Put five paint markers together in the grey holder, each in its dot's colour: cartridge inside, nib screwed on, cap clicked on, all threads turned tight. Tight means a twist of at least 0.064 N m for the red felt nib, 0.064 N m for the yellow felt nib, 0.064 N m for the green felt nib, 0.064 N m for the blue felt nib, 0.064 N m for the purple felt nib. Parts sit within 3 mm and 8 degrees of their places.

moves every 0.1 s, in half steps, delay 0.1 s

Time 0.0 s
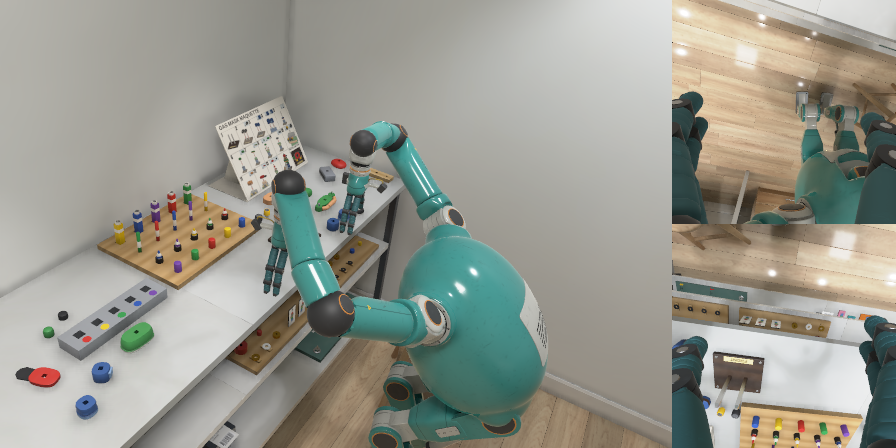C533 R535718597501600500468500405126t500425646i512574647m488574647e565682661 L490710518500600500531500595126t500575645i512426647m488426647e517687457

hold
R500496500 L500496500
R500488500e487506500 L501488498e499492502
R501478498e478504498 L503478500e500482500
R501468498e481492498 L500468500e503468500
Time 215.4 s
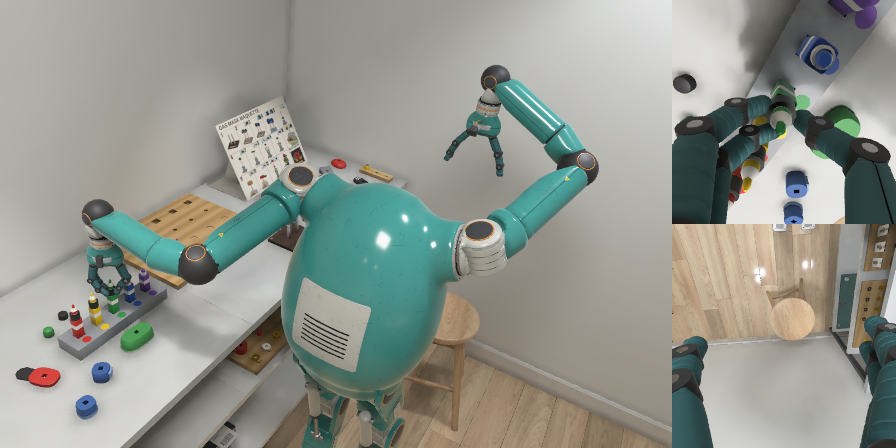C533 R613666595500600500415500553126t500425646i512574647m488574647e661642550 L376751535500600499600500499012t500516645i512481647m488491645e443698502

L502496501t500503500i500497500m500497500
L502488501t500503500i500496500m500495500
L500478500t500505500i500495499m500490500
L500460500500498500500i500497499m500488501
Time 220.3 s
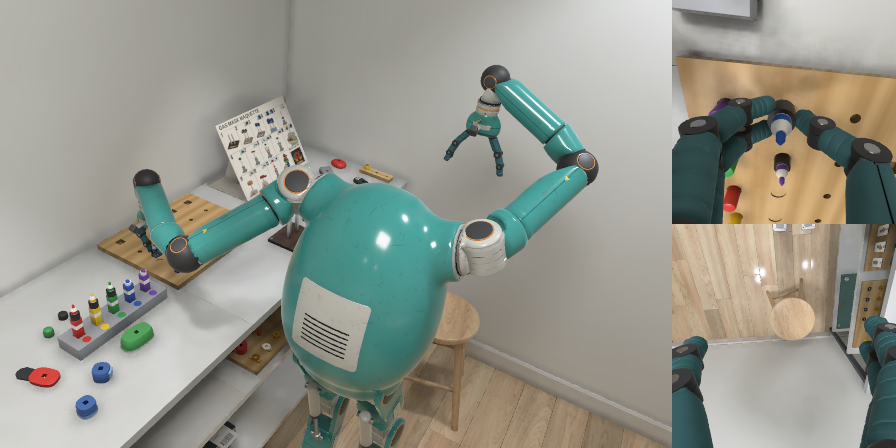C533 R613666595500600500415500553126t500425646i512574647m488574647e661642550 L388755586501600500402501521014t500516645i512485646m488484646e429711528

L491464437498398499500e516490464
L493472441498396499500e514480460
L492474443500398497500e513484464
L492476443500398497500e518502474
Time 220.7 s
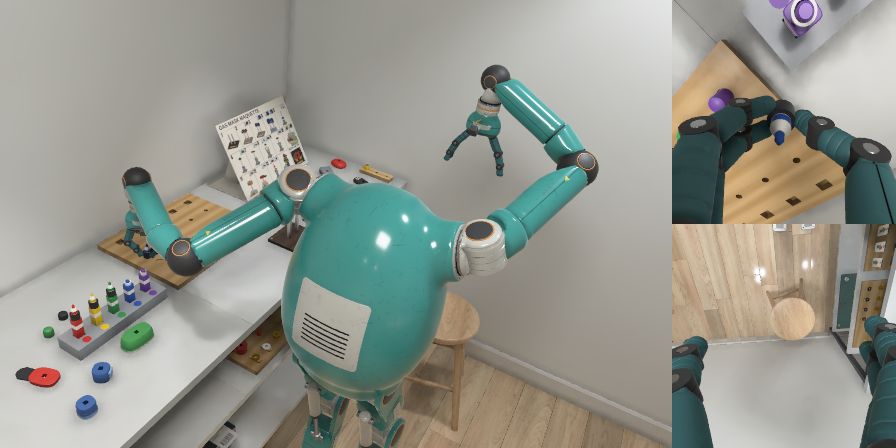C533 R613666595500600500415500553126t500425646i512574647m488574647e661642550 L387749575501600500411501455014t500516645i512485646m488484646e432708519

L492478443500398497500e518494471
L492478443500398497500e517482465
L491478437500398497500
L491480431500400497500
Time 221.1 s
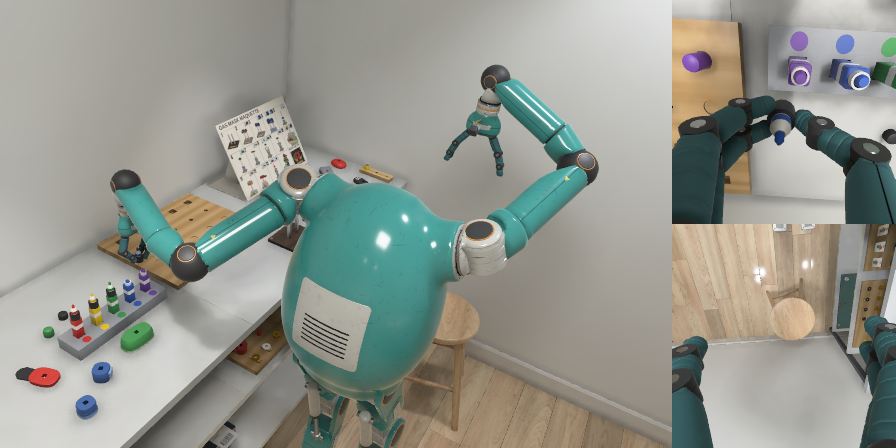C533 R613666595500600500415500553126t500425646i512574647m488574647e661642550 L385744562502600503469503405014t500516645i512485646m488484646e437706512

L490488428500410500500
L491498431500424500500e530510475
L494514449500454500500e522516485
L497524472500484500500
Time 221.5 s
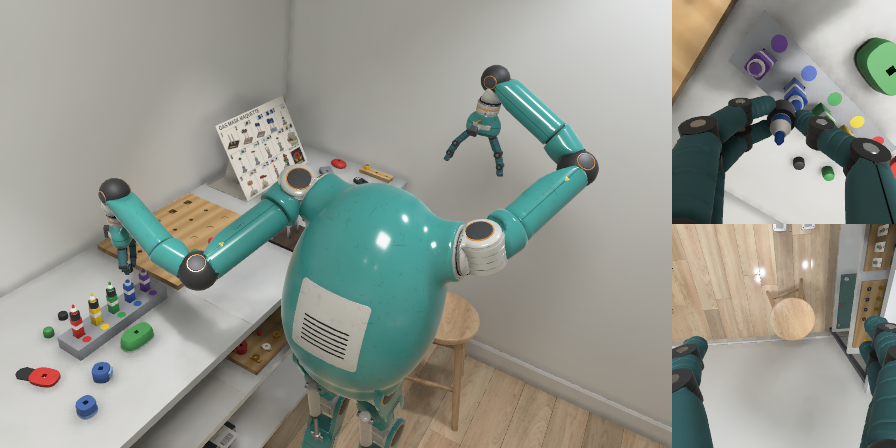C533 R613666595500600499415500553126t500425646i512574647m488574647e661642550 L383744548500600504523504403014t500516645i512485646m488484646e443708507

L499518489
hold
hold
hold
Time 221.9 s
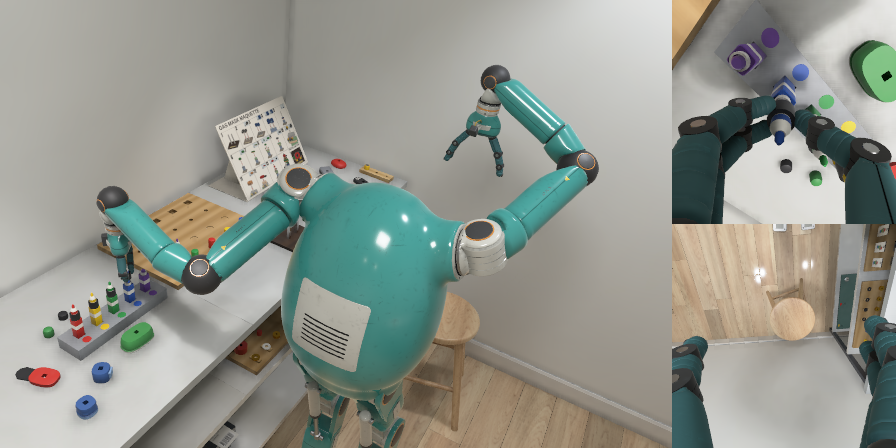C533 R613666595500600499415500553126t500425646i512574647m488574647e661642550 L383746546500600504524504403014t500516645i512485646m488484646e444709506

L500504503496498505500
L502508504495498509500
L503510502
L500510500500500503500
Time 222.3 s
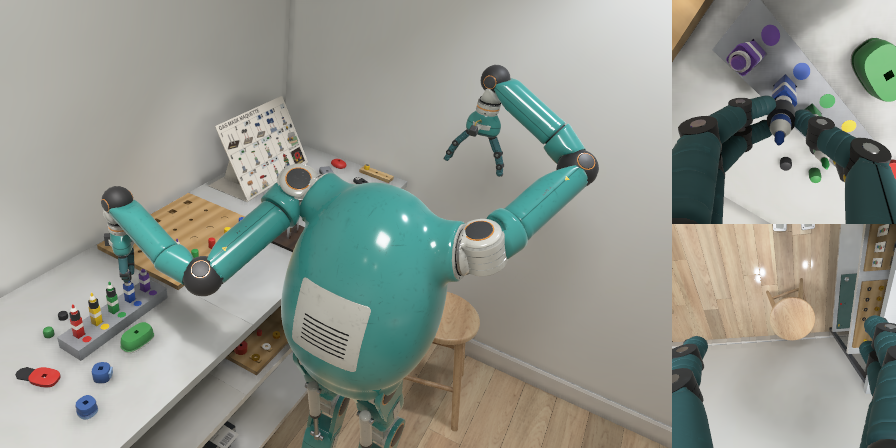C533 R613666595500600499415500553126t500425646i512574647m488574647e661642550 L384747547496600502525503403014t500516645i512485646m488484646e445710506

L500512500
L500512500
L500508500
L500506500500508500500
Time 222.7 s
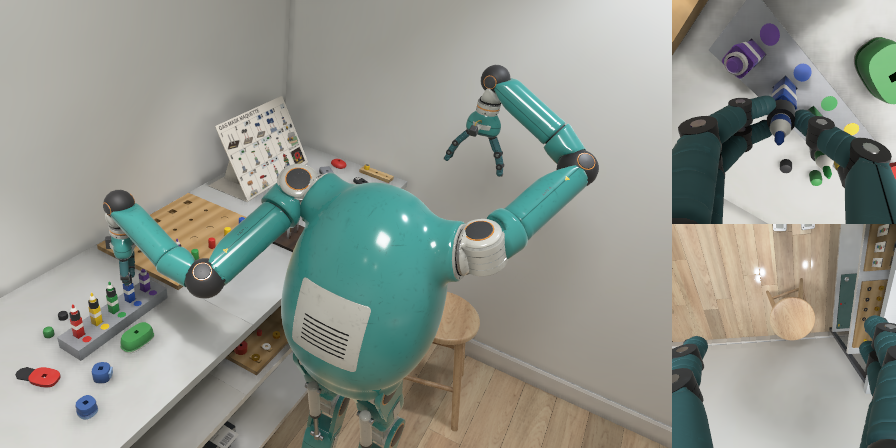C533 R613666595500600500415500553126t500425646i512574647m488574647e661642550 L383749547496600502524503403014t500516645i512485646m488484646e445711506

L498504499500550500500
L498502499500594500500e497478490
L497502500500614500500
L496502502502620501500
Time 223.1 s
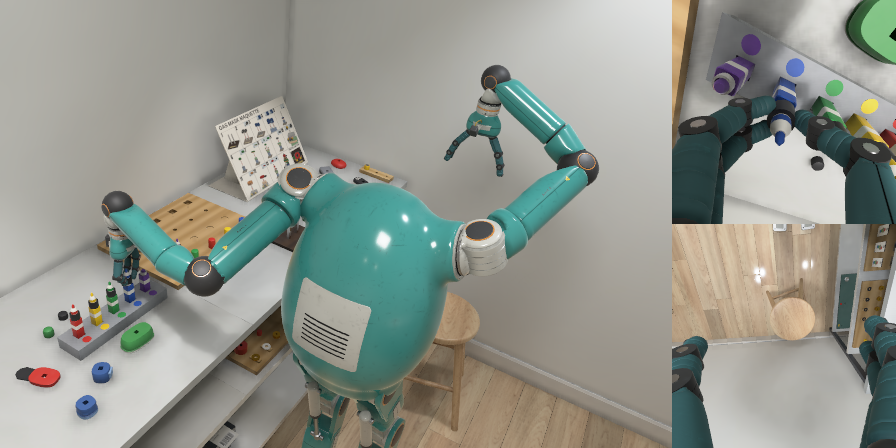C533 R613666595500600499415500553126t500425646i512574647m488574647e661642550 L383750547498600504466503406014t500516645i512485646m488484646e445707504

L497502500503618500500e492476497
L497502500500618500500
L496502502502618501500
L498502503502618501500e489480501
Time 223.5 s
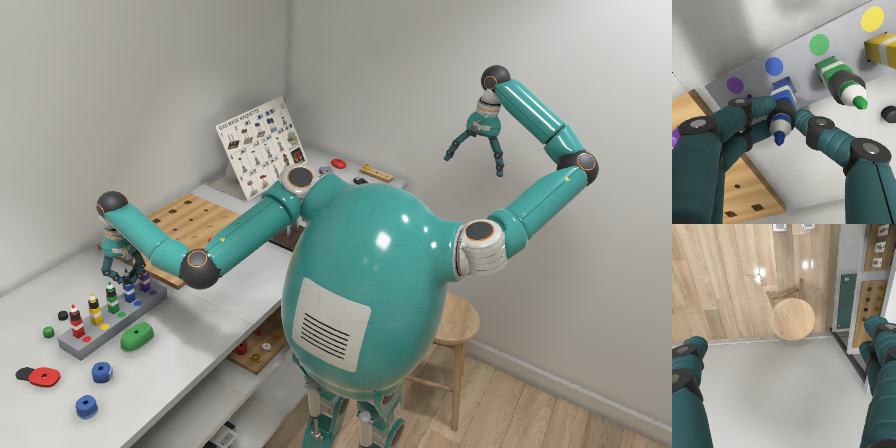C533 R613666595500600500415500553126t500425646i512574647m488574647e661642550 L383750547502600504405503467014t500516645i512485646m488484646e443701503

L498502503500618500500
L498502503500618500500
L499502504502618501500e492502507
L500502503502618501500e497514508
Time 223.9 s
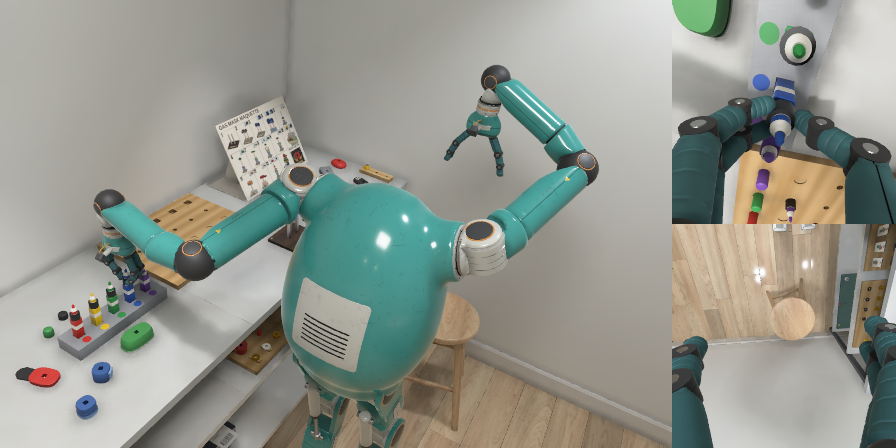C533 R613666595500600499415500553126t500425646i512574647m488574647e661642550 L382750547505600501416503553014t500516645i512485646m488484646e440698504

L500502503502618501500
L500502503500618500500e496484499
L503502502500618500500e499506504
L503502502502618501500e502508501
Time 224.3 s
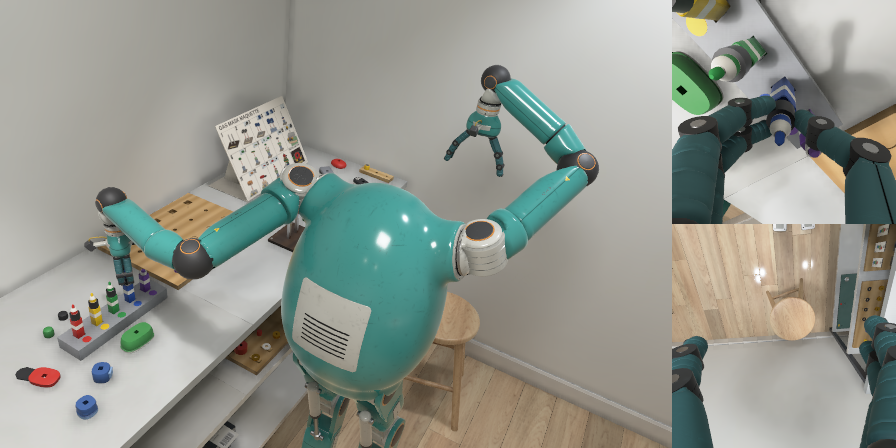C533 R613666595500600500415500553126t500425646i512574647m488574647e661642550 L383750548504600497489503599014t500516645i512485646m488484646e440697505

L503502502503618500500e504498495
L503502500501618498500e505508497
L503502500500618500500
L503502500502618501500e509512495
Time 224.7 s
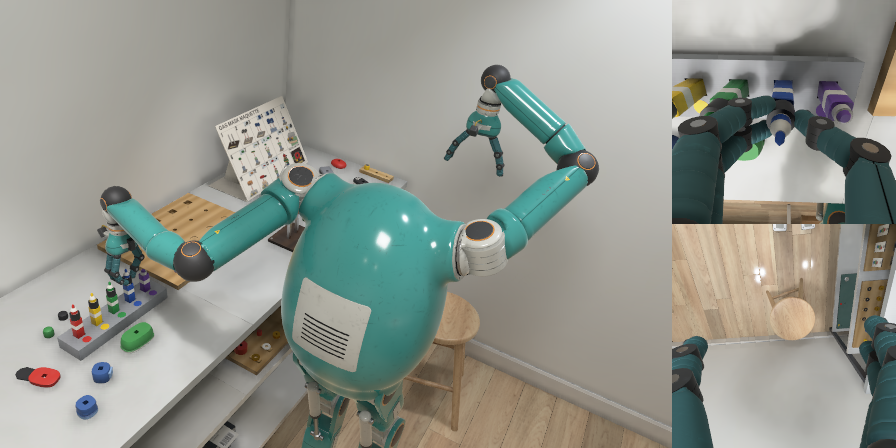C533 R613666595500600500415500553126t500425646i512574647m488574647e661642550 L383750548500600495571503571014t500516645i512485646m488484646e440697504

L502502497503618500500e512514494
L502502497501610498500
L501502498500568500500
L500502500500524500500
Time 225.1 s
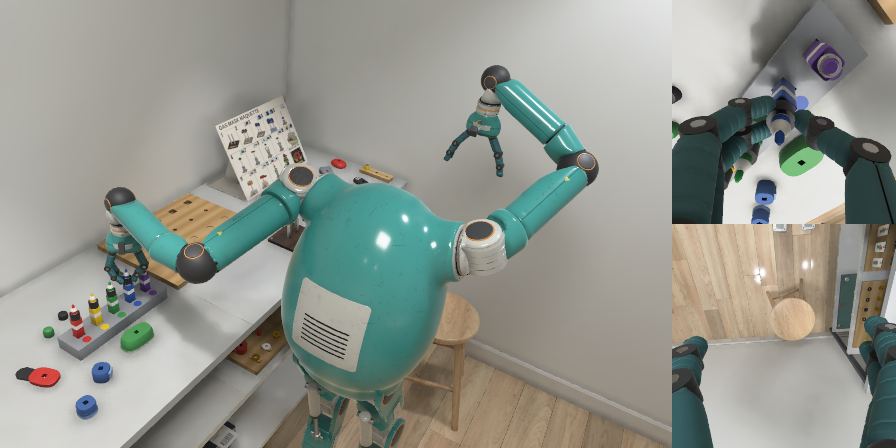C533 R613666595500600500415500553126t500425646i512574647m488574647e661642550 L384750547497600496600503505014t500516645i512485646m488484646e442697502

hold
hold
L500500500t500492497i500507498m500507498e503512502
Lt500497499i500503499m500502499e502518504
